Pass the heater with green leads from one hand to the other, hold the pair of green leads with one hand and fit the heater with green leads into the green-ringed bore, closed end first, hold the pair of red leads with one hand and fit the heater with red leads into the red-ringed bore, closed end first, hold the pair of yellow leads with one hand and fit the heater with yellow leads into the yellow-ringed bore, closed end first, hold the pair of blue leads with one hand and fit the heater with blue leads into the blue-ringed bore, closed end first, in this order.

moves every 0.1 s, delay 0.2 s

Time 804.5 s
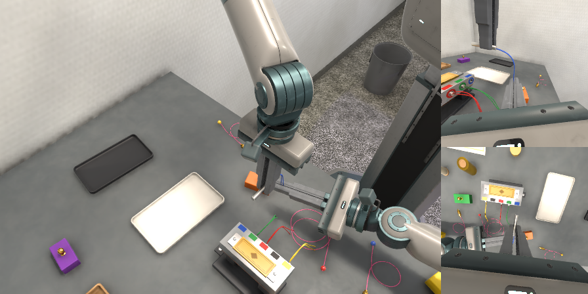C550 R521657350500600500427500568008e502557426 L531675366416519550544471585000e654642282

R500548500 L513520504503494487500e491492493
R499544500 L512521506503494487500e489494495
R498537499 L510521507503494487500e484494496
R497526499 L507518506503494489500e482493496
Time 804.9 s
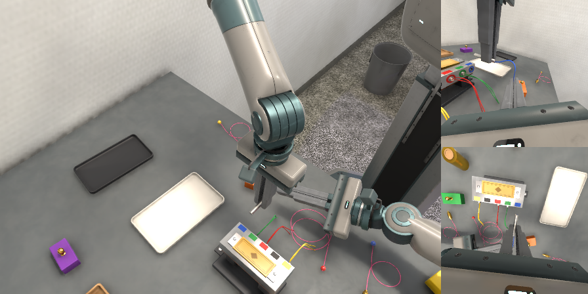C550 R521672350500600500427500568008e503567423 L534680366415527546535464586000e651640280

R496515497 L503515503502495490500
R496507496 L499510499
R496502496 L497505497501498496500e486492495
R497500497 L497502497e488492495
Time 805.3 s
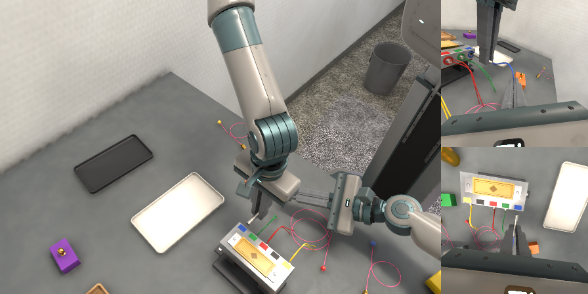C550 R520680349500600500427500568008e503572422 L536686367416536542525457587000e647638279

Le489492495
R499499500
hold
hold
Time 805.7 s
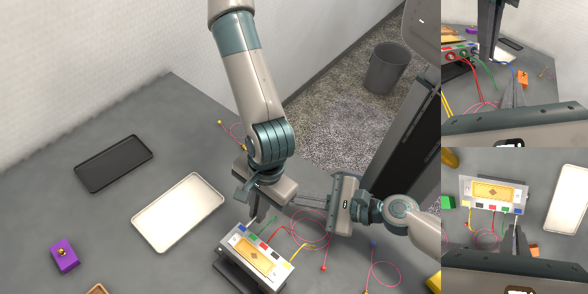C550 R519681348500600500427500568008e504573421 L535687366417537541523456587000e644636278

R500499501
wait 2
R500499501 L500499501
R499499500 L499499500
R498499499 L498499499
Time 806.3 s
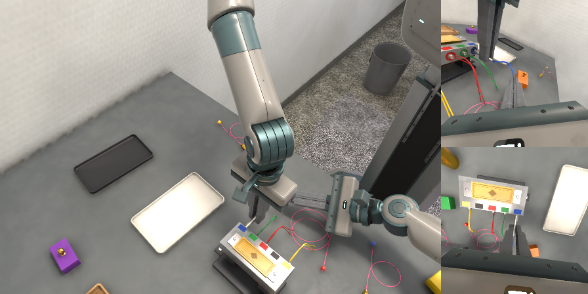C550 R519681348500600500427500568008e504573421 L535687366417537541523456587000e644636277

R497499498 L498499499
R498500498 L498499499
R498501499 L498500499
R499502499 L498500498
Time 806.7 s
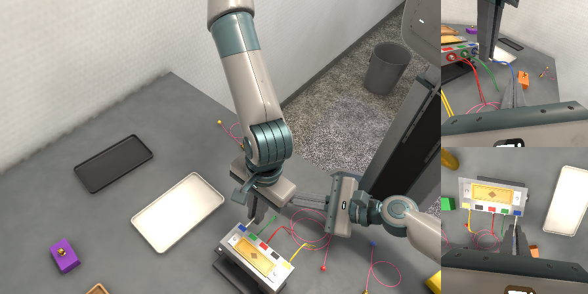C550 R518681347500600500427500568008e504573421 L534687366417537541523456587000e643635277

R499501498 L497500498
R499500497 L497499498
R499498497 L497499498
R498498498 L498499498
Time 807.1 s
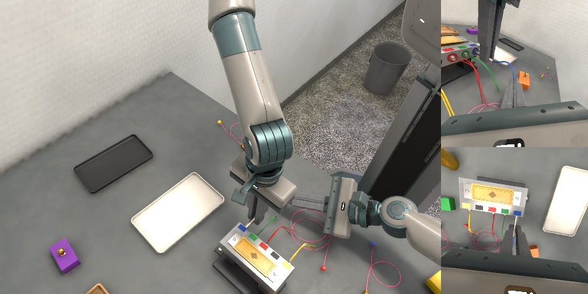C550 R518681347500600500427500569008e504573420 L533687365417537541523456587000e643635277

R497497499499500500500 L498499498
R498498502 L498499498
R498499503 L498499499
R498501503 L498499499499501500500
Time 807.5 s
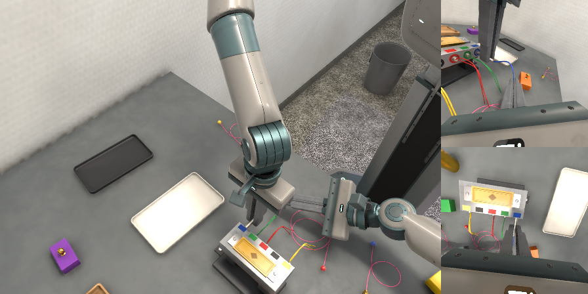C550 R517681346500600500427500569008e504573420 L533687364417537541523456587000e643635277

R499502502 L498499499
R499502501 L498499499
R498501499 L498499499500500500500
R497500498 L498500498
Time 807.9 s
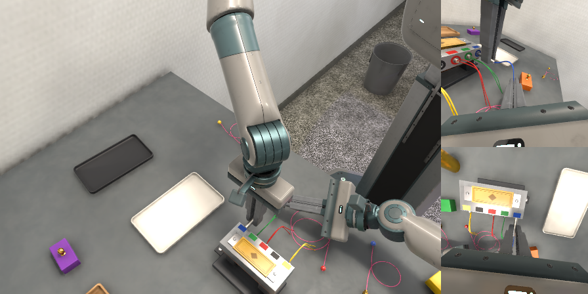C550 R517681346500600500427500568008e504573421 L532687363417538541524457587000e642634276

R496500497 L497500498
R496500497 L498500498e494495497
R496500497 L498499499e491493496
R496500497 L498499499
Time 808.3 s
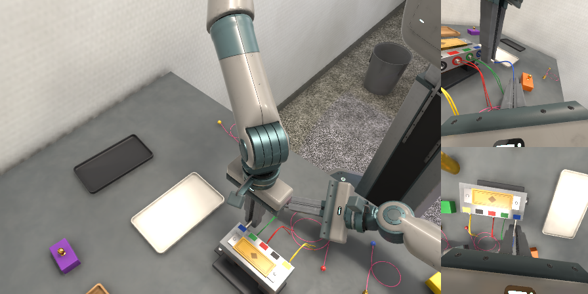C550 R516681345500600500427500569008e504574420 L531687362417537541524456587000e642634276

R496500497 L497499498
R496500497 L498499498
R496500497 L498499498
R496500497 L498499499
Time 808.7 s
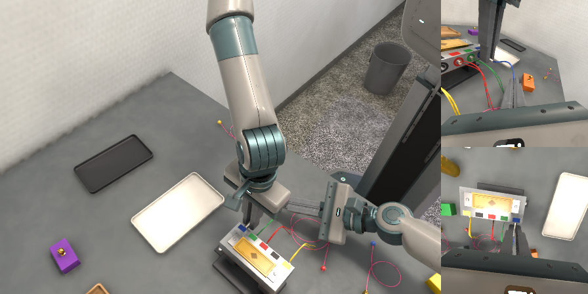C550 R515681343500600500427500569008e505574419 L530687362417537541524457587000e640632275

hold
hold
hold
hold
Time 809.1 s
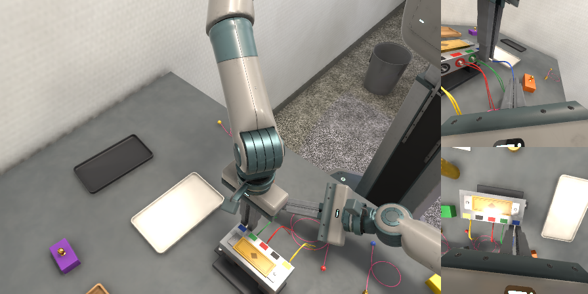C550 R514681342500600500427500569008e505575418 L530687361417537541524457587000e640632275

R500500501500500500510
R500500501500500500509
hold
hold
R504498505
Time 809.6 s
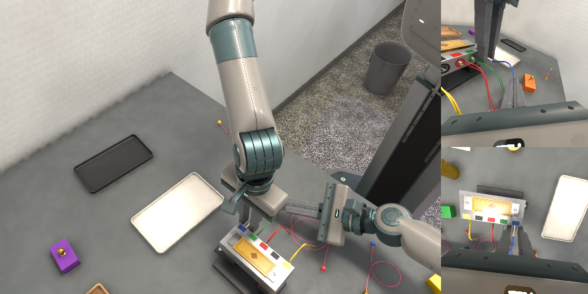C550 R514681342500600500427500569017e505575418 L530687361417537541524457587000e640632275

R509498511
R515498518
R519498521
R517498520
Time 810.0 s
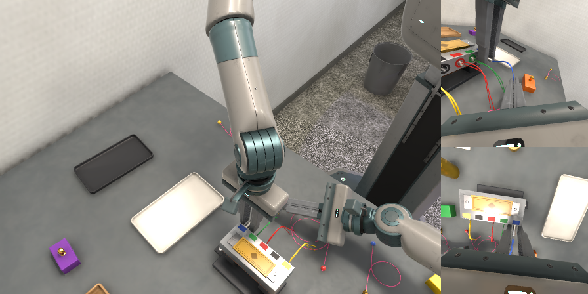C550 R515681344500600500427500569017e504574420 L530687361417537541524457587000e640632275

R512498514
R507499508
R504499504
hold
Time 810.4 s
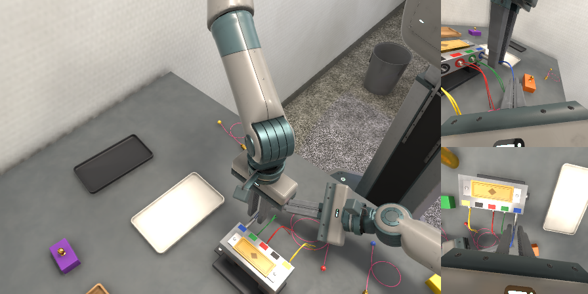C550 R520680349500600500427500569017e503573422 L530687361417537541524457587000e640632275

hold
R501499502500500500490
hold
R500499501
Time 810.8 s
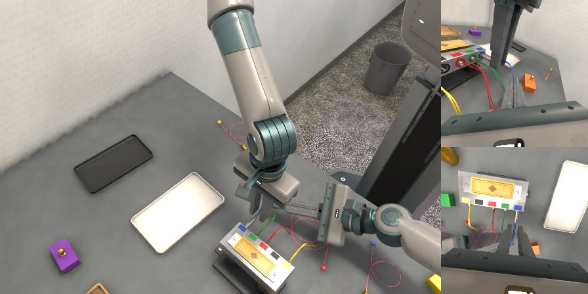C550 R520681349500600500427500569015e503573422 L530687361417537541524457587000e640632275

hold
R500499500 L500499501
R498499498 L498499498
R496499496 L495499495
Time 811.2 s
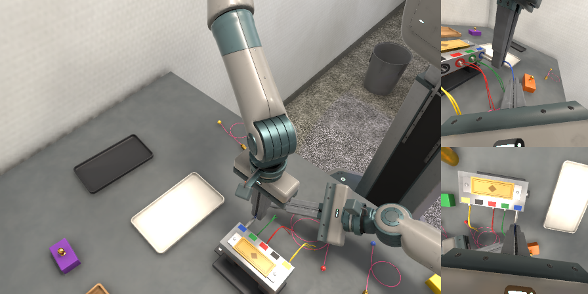C550 R520681349500600500427500569004e503573422 L530687361417537541524457587000e640632275

R492499492 L491498491
R490499489 L489498488
R488499488 L487499487
R488499488 L488499487e491492496
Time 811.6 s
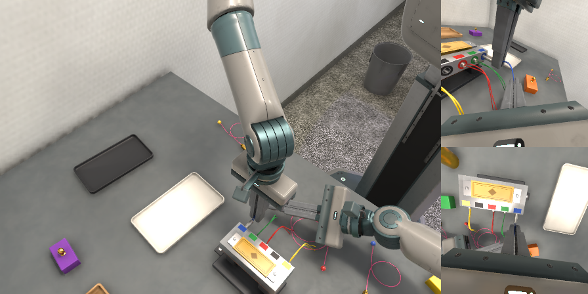C550 R518680347500600500427500569004e504573421 L527687359417537541524457587000e639631275

R490499491 L491499491e491492496
R492499493 Le491492496
R495499495
R496499497
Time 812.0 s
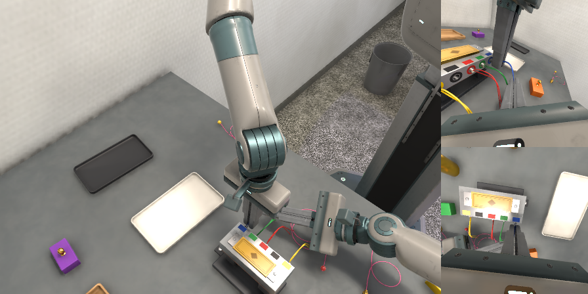C550 R515681343500600501427500569004e505575419 L524687355417537541524456587000e637629273

hold
hold
hold
L503498499500500500526
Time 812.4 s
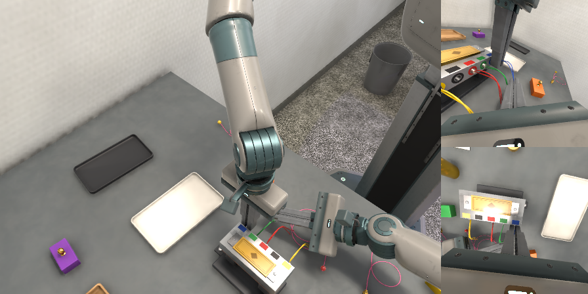C550 R514680343501600501427500569004e505575418 L524687355417537541524457587000e636628273

L507496496500500500533
L516492490
L523487485500500500540
L530479480
L533471478
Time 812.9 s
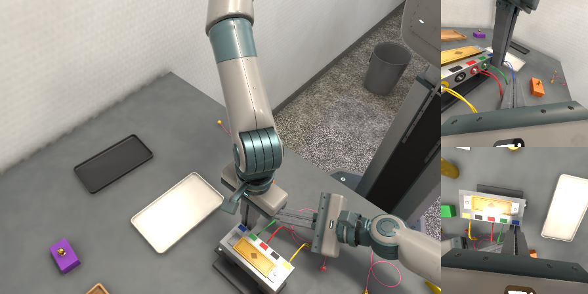C550 R514680343501600501427500569004e505575418 L526686354417537541524456587000e638627272

L532465479
R499498500499500501514 L527463482
R500494500 L519467487
R501488502 L513474491e509473488
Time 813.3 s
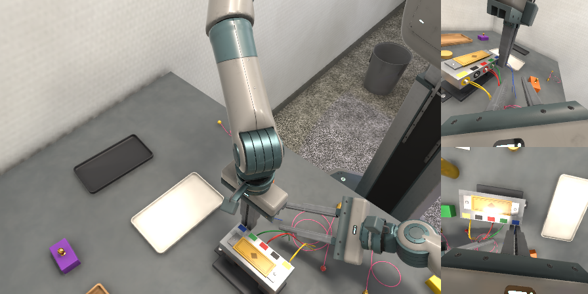C550 R514680343501600501427500569007e505575418 L536677346417538541523456587040e651617265

R502476504 L507483496e503482492
R504465507e496475507 L504490499e500489496
R505456513e494467513 Le500497499
R506451521
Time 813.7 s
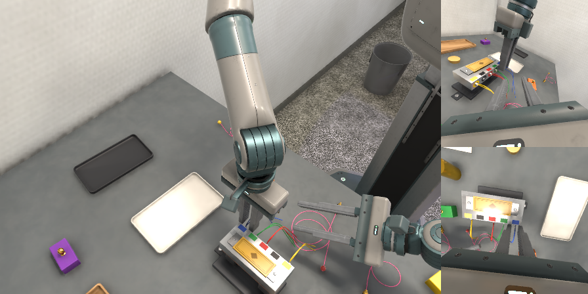C550 R514677343500600500427500569018e504571420 L540670343417537541523456587040e653610262

R507452534
R508456544
R507463549
R507470548
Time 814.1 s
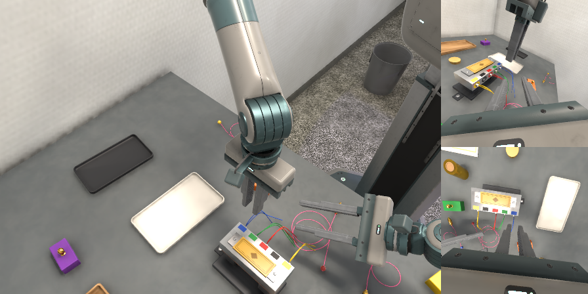C550 R516662349499600500427500569018e501559428 L540669343417537541524456587040e653610262

R506478539
R505485528
R503491517
R502495509
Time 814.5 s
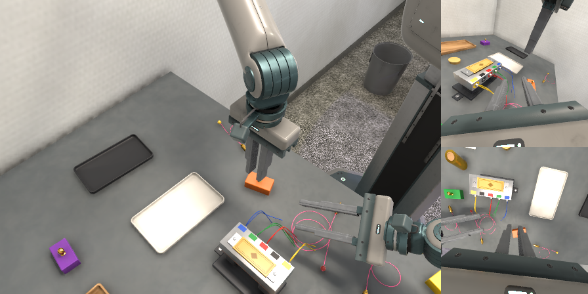C550 R518653362499600499427500569018e498552439 L540669343417537541524456587040e653610262

hold
hold
hold
hold
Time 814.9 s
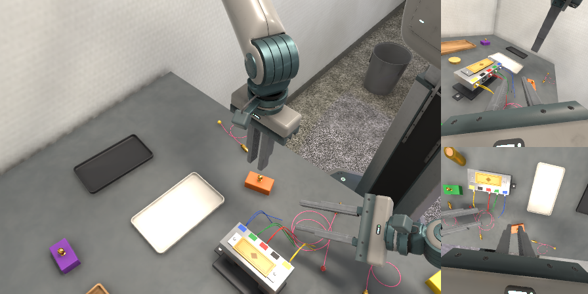C550 R518652365500600500427500569018e498551441 L540669343417537541523456587040e654610262

hold
hold
hold
hold
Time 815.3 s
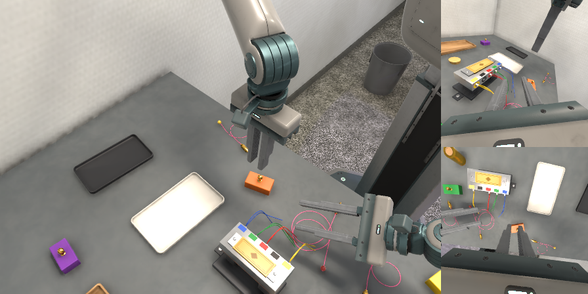C550 R518652365500600500427500569018e498551441 L540669343417537541524456587040e653610262

hold
hold
hold
hold
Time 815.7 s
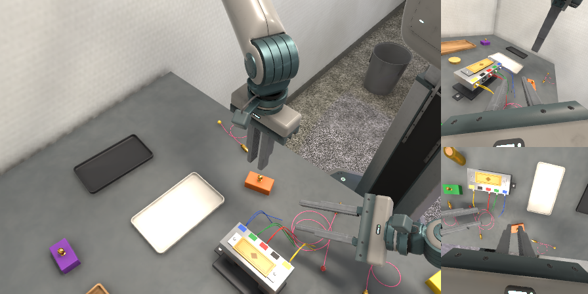C550 R518652365500600500427500569018e498551441 L540669343417537541524456587040e653610262

done
